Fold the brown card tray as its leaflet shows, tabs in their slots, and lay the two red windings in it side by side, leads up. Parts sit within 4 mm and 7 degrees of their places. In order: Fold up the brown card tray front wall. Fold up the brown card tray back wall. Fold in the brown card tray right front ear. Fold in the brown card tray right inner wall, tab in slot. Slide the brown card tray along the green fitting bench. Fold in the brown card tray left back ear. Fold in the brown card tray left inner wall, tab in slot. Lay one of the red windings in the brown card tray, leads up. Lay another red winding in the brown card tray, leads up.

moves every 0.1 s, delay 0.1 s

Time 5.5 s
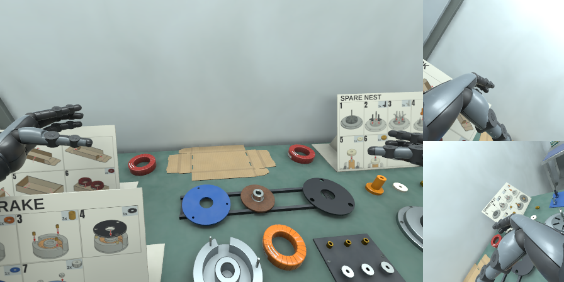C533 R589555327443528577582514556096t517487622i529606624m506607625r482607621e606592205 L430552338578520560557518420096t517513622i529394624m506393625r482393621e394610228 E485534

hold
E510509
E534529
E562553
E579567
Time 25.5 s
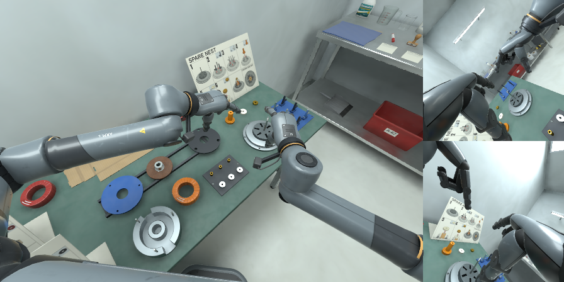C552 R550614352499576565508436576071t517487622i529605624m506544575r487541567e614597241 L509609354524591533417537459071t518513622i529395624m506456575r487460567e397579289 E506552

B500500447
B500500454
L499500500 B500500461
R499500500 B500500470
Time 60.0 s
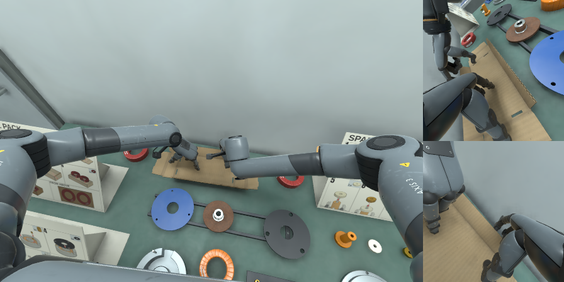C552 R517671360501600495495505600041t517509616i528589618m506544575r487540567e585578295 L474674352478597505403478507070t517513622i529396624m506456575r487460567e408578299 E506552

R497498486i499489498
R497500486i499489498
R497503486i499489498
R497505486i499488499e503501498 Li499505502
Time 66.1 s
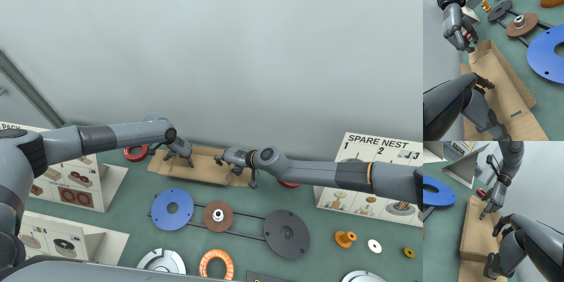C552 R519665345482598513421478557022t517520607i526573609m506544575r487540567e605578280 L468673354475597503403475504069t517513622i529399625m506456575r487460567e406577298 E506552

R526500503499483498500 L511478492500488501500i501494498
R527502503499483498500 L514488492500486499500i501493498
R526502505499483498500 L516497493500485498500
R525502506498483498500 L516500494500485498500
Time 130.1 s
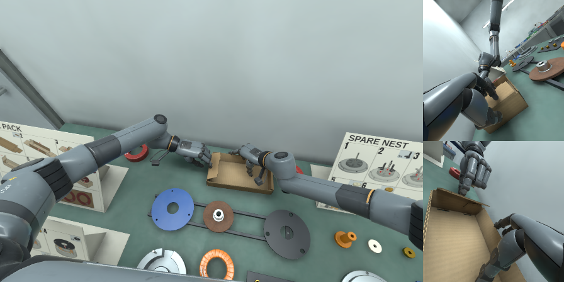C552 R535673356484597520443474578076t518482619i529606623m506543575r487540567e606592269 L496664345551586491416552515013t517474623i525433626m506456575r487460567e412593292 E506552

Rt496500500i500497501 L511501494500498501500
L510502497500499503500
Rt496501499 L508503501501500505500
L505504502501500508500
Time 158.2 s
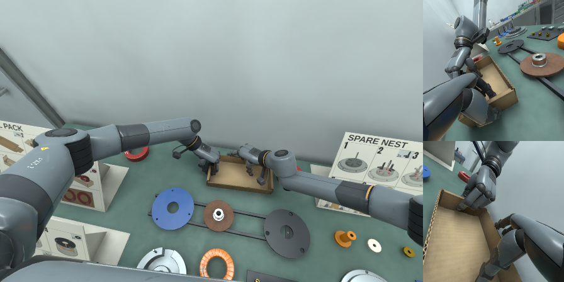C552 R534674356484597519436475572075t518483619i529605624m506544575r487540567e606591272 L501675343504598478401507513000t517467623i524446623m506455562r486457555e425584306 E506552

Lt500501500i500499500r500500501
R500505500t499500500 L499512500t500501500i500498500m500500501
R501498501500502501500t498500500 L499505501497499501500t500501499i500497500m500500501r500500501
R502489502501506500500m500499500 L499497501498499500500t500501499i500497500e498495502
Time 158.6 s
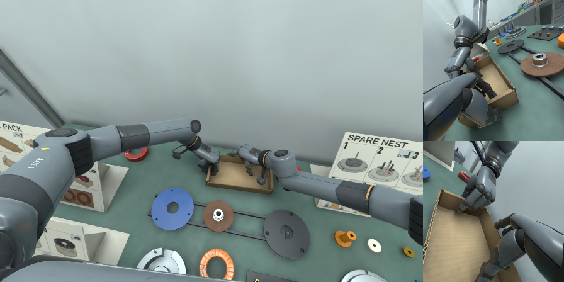C552 R534673356484597519436475573075t518484619i529606624m506544575r487540567e605590271 L501675343504597478401507513004t517470624i524445623m506455561r486457554e425584306 E506552

R503478503501507500500 L499488501501500498500t500506500i501492501m500500502r500501504
R503471502501506500500t500502502 L500479499505500497500t500512501i501485502m500502508r500501506
R502469500500505500500t501503503 L499473497508499495500t500512501i502484502m500501508r500501505
R503470500500506500500m500501500 L499470497509498493500r500501505
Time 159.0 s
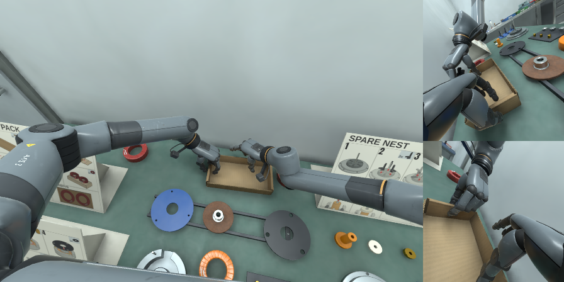C552 R535664355486597521444474578072t516485620i529605624m506543575r487540567e609584270 L500669342506598483401509513017t517478624i525433624m506456567r487458559e420580304 E506552

R512476497500507500500 L497472499508493494500i501494500m500500506r500501505
R522483493499508500500e515479491 L496474501506487496500r500501505e473476492
R527485491499508500500 L496475501506484497500e476470494
R526487491499508500500 L497475500506485497500r500500502
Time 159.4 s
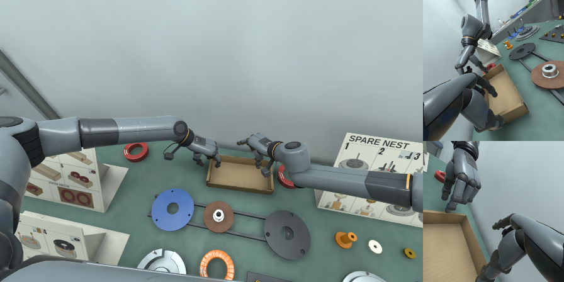C552 R542654354488597522453475584071t517487622i529605624m506544575r487540567e616574270 L500657342515599496401515500027t517484624i526424625m506456574r487460565e408572301 E506552

R516493494499505500500 L498484498503491498500
hold
L500501500
hold
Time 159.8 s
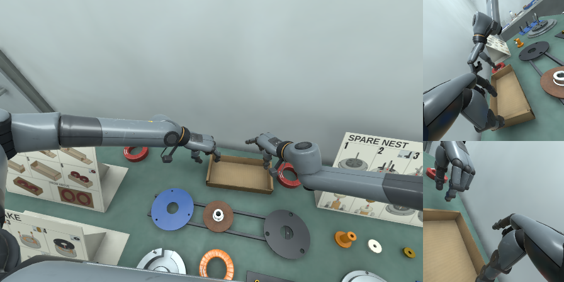C552 R547651352489597522458475587071t517487622i529605624m506544575r487540567e619569266 L499651342517599502402517490027t517484624i526424625m506456574r487459566e402564300 E506552

hold
hold
hold
R500499498
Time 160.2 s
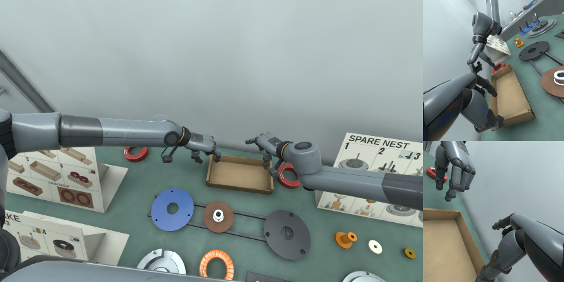C552 R547651352489597522458476587071t517487622i529605624m506544575r487540567e619569266 L499651342517599502402517490027t517484624i526424625m506456574r487459566e402564299 E506552

R499499498 L499501499
hold
R500500499
hold
hold
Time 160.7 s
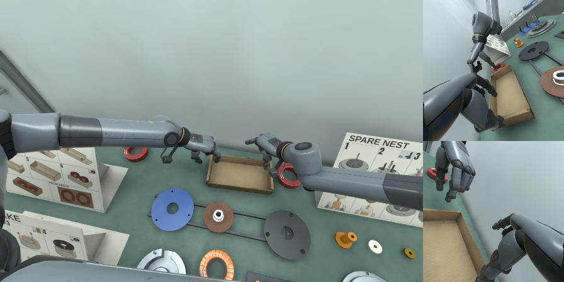C552 R547651351489597522458476587071t517487622i529605624m506544575r487540567e619569265 L499651342517599502402517490027t517484624i526424625m506456574r487459566e402564299 E506552

hold
Lt500503500i500495501m500500504
Lt500511501i501486502m500494523
Lt500521500i502480501m500471543
Lt501521499i502477498m500448543
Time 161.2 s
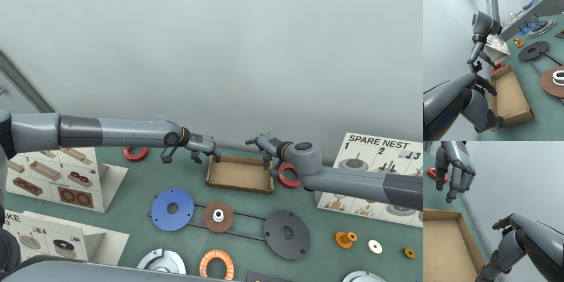C552 R547651351489597522458476587071t517487622i529605624m506544575r487540567e619569265 L499651342517599502402517490034t517488624i527418626m506456582r487459566e402564299 E506552

Lt500518497i502484497m500449525
Lm500465507
Lm500483500
Lm500492499
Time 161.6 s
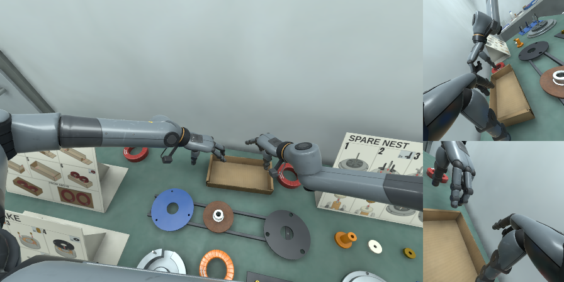C552 R547651351489597522458476587071t517487622i529605624m506544575r487540567e619569266 L499651342517599502402517490096t517511622i529395624m506401625r487459566e402564299 E506552

hold
Rm500500504
Rm500502520
Ri500501500m500523541
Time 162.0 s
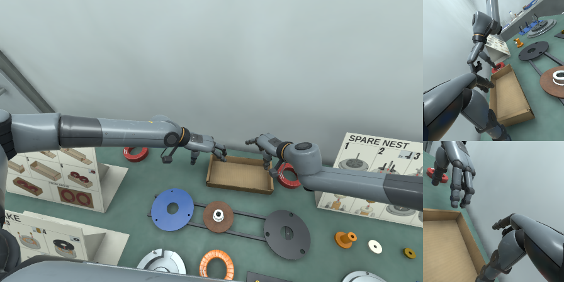C552 R547651351489597522458476587071t517487622i529605624m506544576r487540567e619569266 L499651342517599502402517490096t517513622i529394624m506393624r487459566e402564299 E506552

Rm500555543
Rm500553527
Ri500501500m500539507
Rm500517499
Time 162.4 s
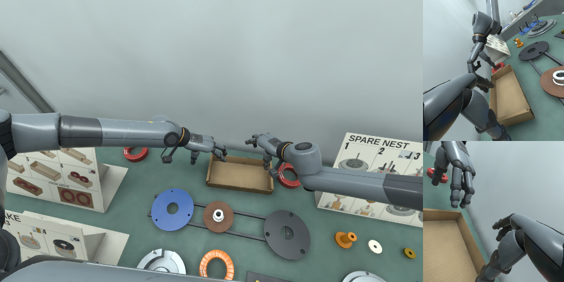C552 R547651351489597522458476587094t517487622i529605624m506590625r487540567e619569265 L499651342517599502402517490096t517513622i529394624m506393624r487459566e402564299 E506552

Rm500508499
R501500499500501500500t500503501i500498501m500497500 L498500500500499500500t500498501i500503501m500503500
R508501495500503500500t500508502i499493501m500489500 L490499505498493503500t500492502i499508501m500509500
R516501491499505500500t500511502i499488501m500488500 L481498510496487505500t500488502i499512501m500513501
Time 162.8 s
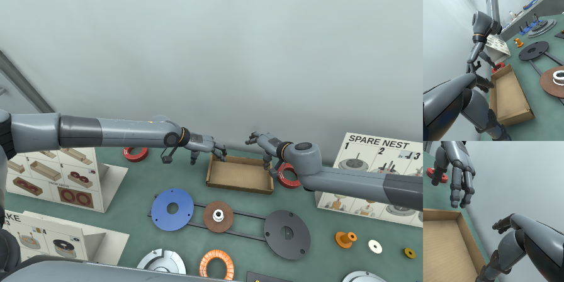C552 R547651351489597522458476587096t517487622i529605624m506605625r487540567e619569265 L498651342517599502402517489096t517512622i529395624m506394624r487459566e402564299 E506552

R520502488499507500500t500510501i499488500m500488500 L477497513495485506500t500487501i499510499m500513500
R520502488500507500500t500511500i499490500m500488500 L476497512495484506500m500512500
R519503488500507499500t500510500i499490500m500488500 L475497513496484506500i499506499m500512500
R519503489499507500500t500510500i499489500m500488500 L476498513495484506500i499510500m500512500
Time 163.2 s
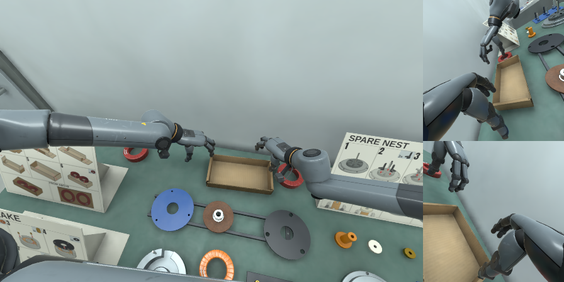C552 R555651346491597522466476591072t517501624i528590625m506589625r487540567e623568259 L489651347508600498406507468073t517499625i528409625m506409625r487459566e399559298 E506552

R519503488499507500500t500511500i499490500m500495500 L475499514495484506500t500497498i499513500m500511500
R520503488499507500500t500510500i500496500m500495500 L476499514495484507500t500492499i499506500m500505500e496494497
R520502489500506500500t500498500m500499500 L476498514495484507500t500489500i500505500m500503500
R520503489500506500500t500504499i500495499m500494499r500500499e505492488 L477497513496485506500t500494500i500501500
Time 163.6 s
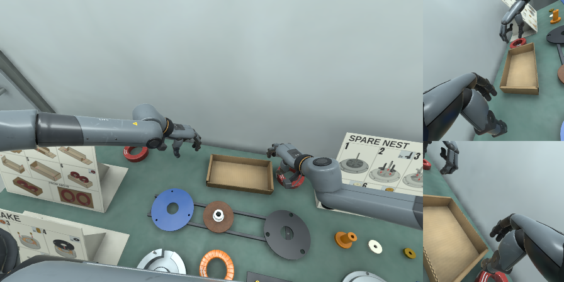C552 R563652341494597522476477594049t517514624i526578625m506579625r487540567e626567252 L478650352500600491416495446055t517493624i526421625m506423625r487459566e396557295 E506552

R520503488499507500500t500500499i500497500m500498500r500500501e504492489 L476498513496485506500t500495500i500505500m500505499r500500499
R519503488499507499500t500504500r500500501 L475499514495484507500t500499500i500502500m500501500r500500501
R519503489499507499500t500505500i500498500m500498500r500501500 L475498513495484507500t500499500i500501500
R520503489499507500500t500513499i500494499m500495499r500500497 L476498513495484506500t500490499i500504499m500503499r500500499
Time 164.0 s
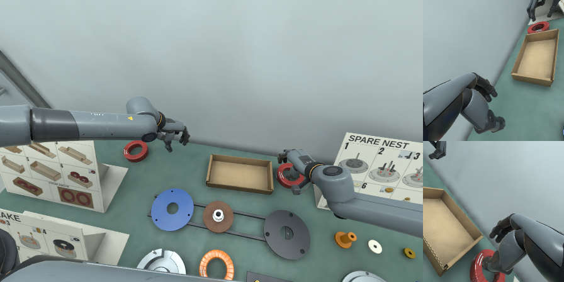C552 R572654336497598522485478596044t517515623i526576625m506575624r487540567e627564247 L467649358493598483432483429044t517486624i526425625m506426624r487459566e396555295 E506552

R519504489500507500500t499501500i500501500m500501500r500500499 L476498512496484506500t500498500i500499500m500499500r500501500
R517505490500506500500r500499501 L477499510498484505500t500499500i500499500r500501500
R514508491500505500500 L478500508500483505500r500500501
R511511493500503500500i500501500r500500501 L478502506501483504500
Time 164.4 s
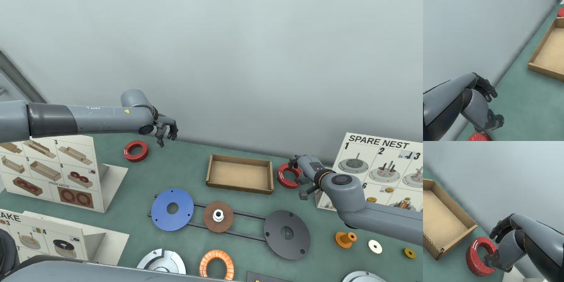C552 R580655331499598521495479598038t517520623i526575625m506575624r487540566e628563242 L456648363490596475453474416041t517482623i526425624m506425624r487460567e395555295 E506552

R505514496500502500500 L480502504502483503500
R502515499501501500500 L481503502503483503500
R500514500 L482503500505484502500
R500513500e498508503 L483504498506484502500
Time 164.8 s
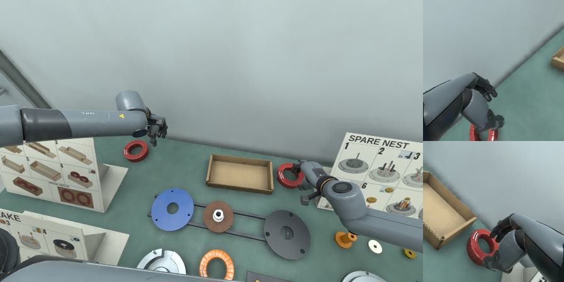C552 R583660330499598522498478598042t516518624i526576625m506576624r487540567e628566240 L449649365492596475475474407042t517483624i526424624m506424624r487460567e393556292 E506552

R499508499 L484504498506483502500
L485504497506483501500
L485504496507484501500e494502492
L485505496507485501500
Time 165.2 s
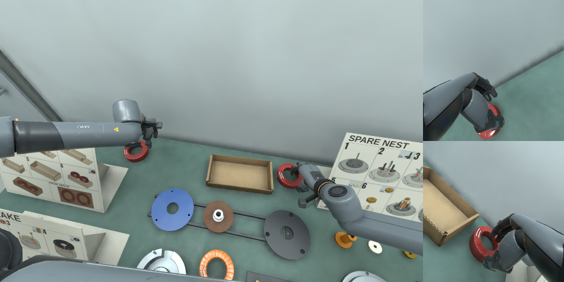C552 R583665330499597522498478597042t516518624i526576625m506576624r487540567e627569241 L441651365495598482503483402042t517483624i526424624m506424624r487460567e390558288 E506552

L486505496507484501500
L487505495508484501500
L487505495508484502500
L486505495507484502500
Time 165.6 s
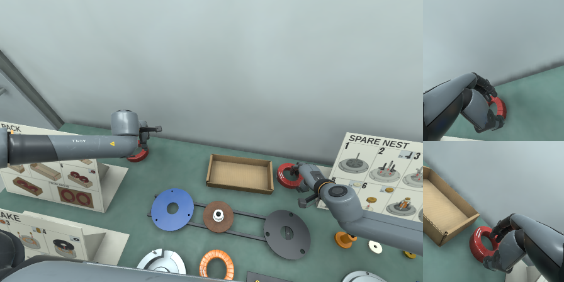C552 R583664330499598522498478597042t516518624i526576625m506576624r487540567e628568241 L435653363496600493527494404042t517483624i526424624m506424624r487460567e388560285 E506552

L486505496507484501500
L487506496508484501500
L487510495508485502500
L487515495508486502500
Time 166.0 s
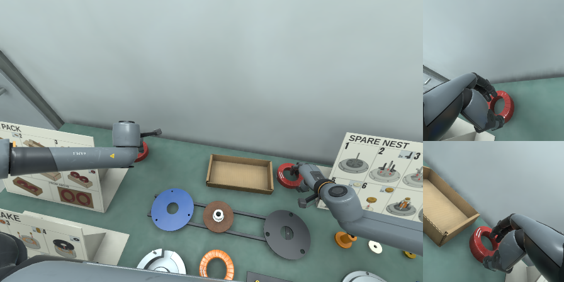C552 R583664330499598522498478597042t516518624i526576625m506576624r487540567e628568241 L428655362495600503550505413042t517483624i526424624m506424624r487460567e387563283 E506552

L491523497506490501500e507516504
L497528499503495501500
R500501500 L499519500501498501500
hold
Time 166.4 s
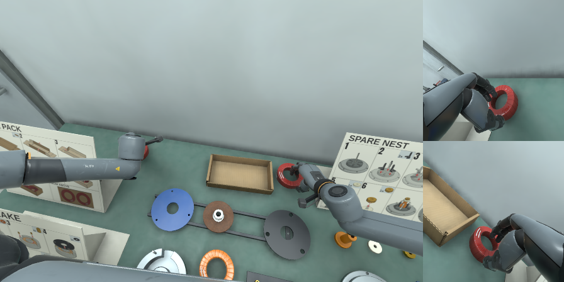C552 R583665330500597522498478597042t516518624i526576625m506576624r487540567e628568241 L425664361492599511562513423042t517483624i526424624m506424624r487460567e390570284 E506552

hold
L500500499
R500501499
R501506500498500500500 L499506501499500499500
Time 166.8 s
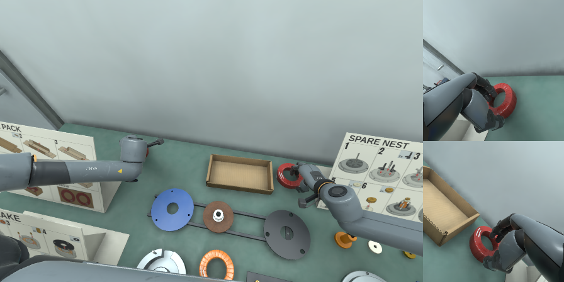C552 R583665330499597522498478597042t516518624i526576625m506576624r487540567e627569241 L424666361491599511562514423042t517483624i526424624m506424624r487460567e390572284 E506552

R501512500496500500500 L499512502497500498500
R500515500496500500500 L499516502497500497500
R500515501 L499516501498500498500
R500515500498500499500 L500515500498500499500
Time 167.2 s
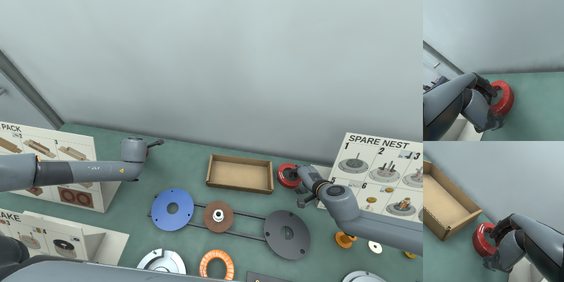C552 R583669329499598518498482598042t516518624i526576625m506576624r487540567e627571242 L424670361494600508563510423042t517483624i526424624m506424624r487460567e391574284 E506552

R500514499498500500500 L500513499498500499500
R500508500499500500500 L500508500
hold
R500501500t501500500 L500500500
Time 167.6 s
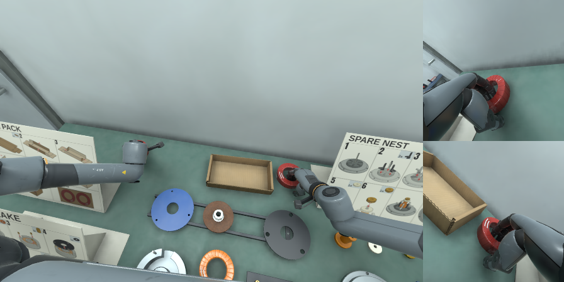C552 R583675329500599516498484599042t516518624i526576625m506576624r487540567e625574244 L424676361495600505563507423042t517483624i526424624m506424624r487460567e393577285 E506552

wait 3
L500500501
Rt501499500
L500500501
hold
hold
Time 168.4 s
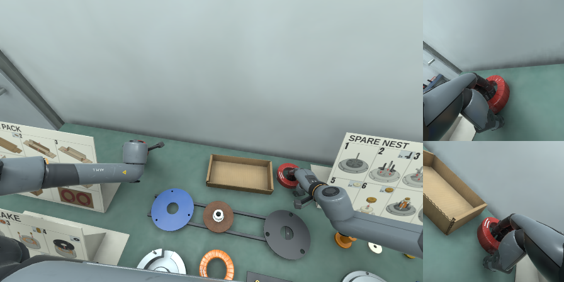C552 R584675329500599516498484599042t516517623i526576625m506576624r487540567e625574244 L424676361495600505563507423042t517483624i526424624m506424624r487460567e393577285 E506552

Rt501502500i500497500m500497500 Lt500497500i500502500m500503500
Rt500505500i499495500m500495500 Lt500494500i500504500m500505500
Ri499495500 Li500504500m500505500
Rt500504500i499494500m500495500 Lt500495500i500504500m500505500
Rt500504500i499494500m500495500 Lt500496500i500504500m500505500
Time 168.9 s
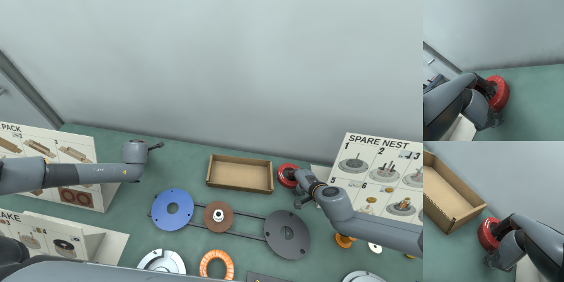C552 R583675329500599516498484599034t517521623i526571625m506572624r487540567e625574244 L424676362495600505563507423033t517478624i526428624m506429624r487460567e393577285 E506552

Rt500504500i499494500m500499500 Lt500496500i500504500m500505500
Rt500504500i500500499m500501500 Lt500496500i500504500m500499500
Rt500504500 Lt500496500i500504500
Rt500504500i500501500 Lt500496500i500502500
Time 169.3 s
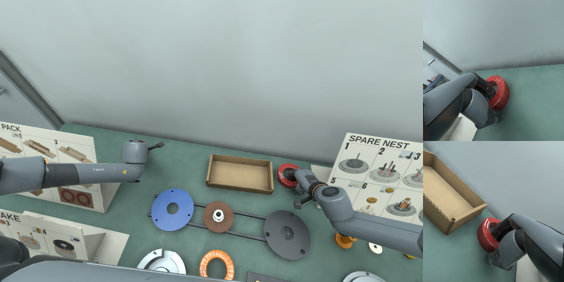C552 R584675329500599516498484599027t517525623i525568625m506570625r487540567e625575243 L424676361495600505563507423025t517473624i525432625m506431625r487460567e393577285 E506552

Rt500504500 Lt500496500i500499500
Rt500504500i500501500 Lt500496500
Rt500504500 Lt500496500
Rt500504500 Lt500497499i500503499m500503499
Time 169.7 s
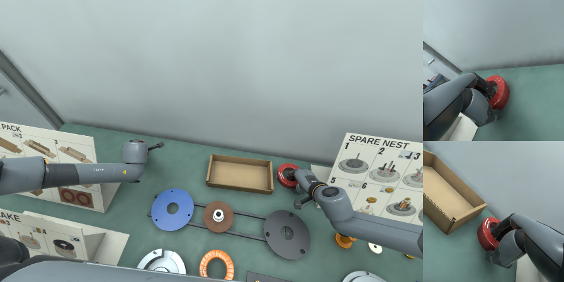C552 R584675329500599516498484599024t517530623i526570625m506571625r487540567e625575244 L424676361495600505563507423022t517469624i526431625m506429625r487460567e393577285 E506552

Rt500504500 Lt501490497i499507499m500507498r500500497
Rt501507497i500495499m500495498r500500499 Lt502483494i499511498m500510497
Rt502517494i499490498m500490497r500500497 Lt502482494r500500497
Rt503525489i499486496m500486495 Lt502481493i499511497m500509497r500500497
Rt503524491i499488497r500500497 Lm500509497r500500497
Ri499488497r500500497 Lr500500497
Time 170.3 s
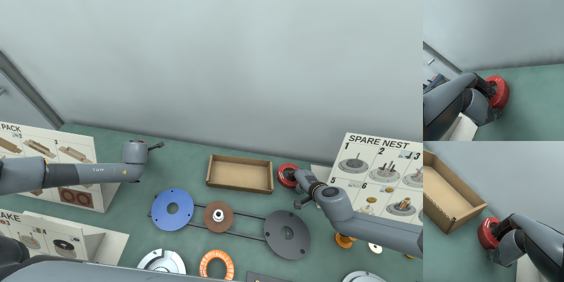C552 R583675329500599516498484599018t517533623i525568624m506569624r487540564e625575243 L424676361495600505563507423018t517467623i525433625m506432624r487460563e393577285 E506552

Rr500500497 Lr500500497
Rt503524490r500500497
Rr500500497 Lr500499497
hold
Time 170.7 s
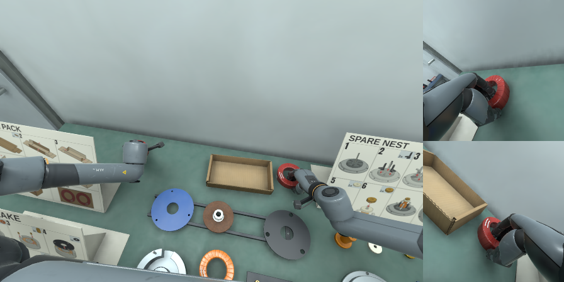C552 R583675329500599516498484599018t517533623i525567624m506569624r487540561e625575244 L424676361495600505563507423018t517467623i525433625m506432624r487460560e393577285 E506552

R500499501r500501498
Lr500499499
R500499501
Rr500501499
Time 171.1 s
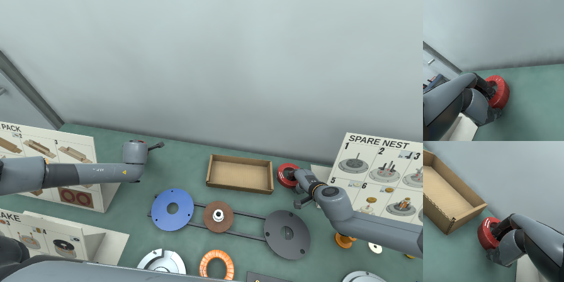C552 R583675329500599516498484599018t516534623i525567624m506569624r487541558e625575244 L424676361495600505563507423018t517467623i525433625m506432624r487458557e393577285 E506552

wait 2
R500493500 L500493500
R500486500 L501486500501500500500
R498478500502500500500 L503477499503500502500e494487499
R494471499504500500500 L506470498505501504500t503479492i499513496m500512495r500499499e494486499
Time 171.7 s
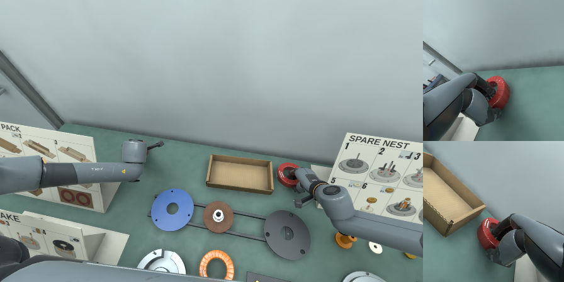C552 R584673329500599515498485599018t516534623i525568625m506570625r487542557e626573243 L424674361495600505563507423018t517467623i525433625m506431625r487458557e392575284 E506552

R489465499505498500500t503522492i499486496m500486495r500501499 L512466496506503504500t503477491i499515495m500514494e494487498
R484467499505495500500 L519466492506506504500e495490498
R473477501504490500500 L528476491505511503500e498494500
R464487503503486500500 L534488490503515502500e501499502
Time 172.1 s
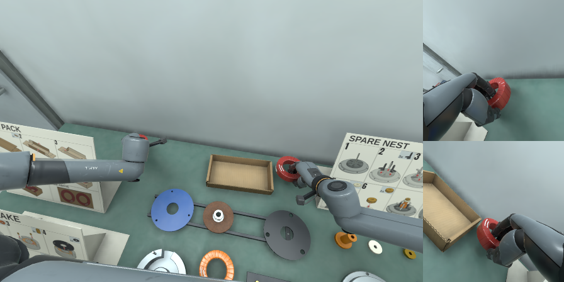C552 R579660330499598520495480598018t516534623i525568625m506570625r486543556e628566242 L429661360491599513559516420018t517466623i525433625m506431625r486457556e389570283 E506552

R459494504502483500500e496507515 L538496489501517501500e503502502
R460497504501483500500e494508517 L537498490500518500500e504504503
R461497503501483501500e494509518 L536498489500518500500e505504503
R460497502501482501500e493508519 L537498488501518500500e505504504
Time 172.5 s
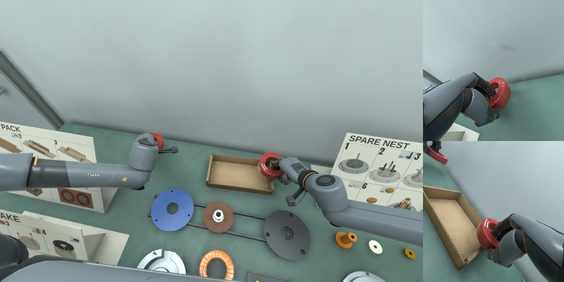C552 R562658331495598521472478594018t516534623i525568625m506570625r486543556e626568247 L445659356493598516537518409018t516466623i525433625m506431625r486457556e390570284 E506552

R460496502501482501500e491508521 L537497489502518500500e506504505
R460497503501483501500e490507523 L534497490501517500500e506503505
R461497504501483500500e488506525 L521498493501510500500e504502504
R460497504501482500500e486504527
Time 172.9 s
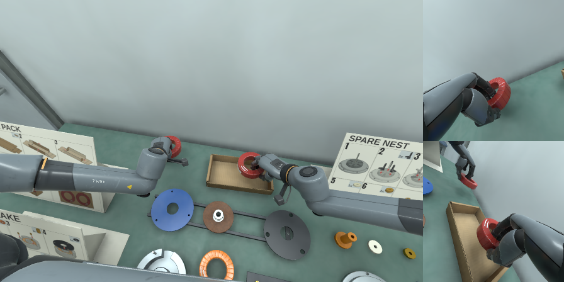C552 R545658333489598519449478583018t516534623i525568625m506570625r486543556e622571257 L460659352498598518512518402018t516466623i525433625m506431625r486457556e392572286 E506552

R460497503501483501500e485502528
R463496502501484501500e484502526 L499497499501500500500
R477496500501490501500e490500516
hold
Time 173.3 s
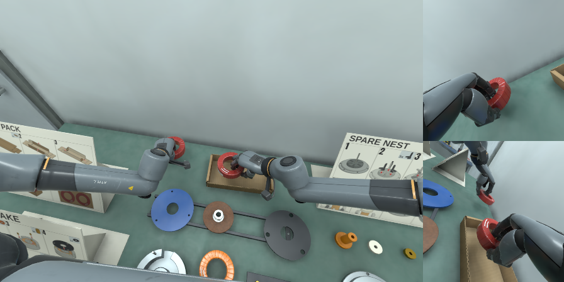C552 R528658335485598515430478568018t516534623i525568625m506570625r486543556e616571270 L462659351498598518509518402018t516466623i525433625m506431625r486457556e393572286 E506552

hold
R501497498501500501500
R500497499t505522491i499487496m500486494 L500497499t505477491i499515495m500515494
R499497499501500501500
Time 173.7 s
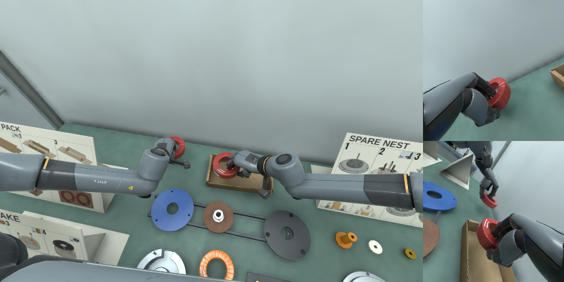C552 R525657335484598515428478565018t516534623i525568625m506570625r486543556e615571272 L462659351498598518509518402018t516466623i525433625m506431625r486457556e392572287 E506552

hold
L499497499
R501497499
hold
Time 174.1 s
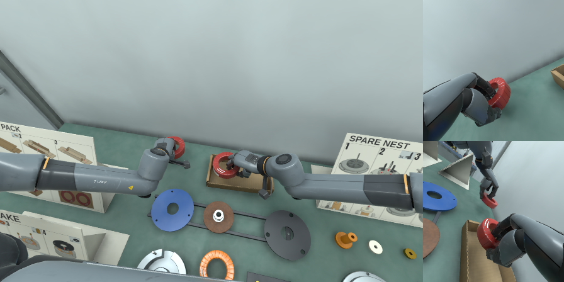C552 R526657335484598515428478565018t517534623i525568625m506570625r486543556e615571271 L462659351498598518509518402018t518466623i525433625m506431625r486457556e393572286 E506552

R500497499501500501500
hold
R499502499502500502500
R499510499503500503500
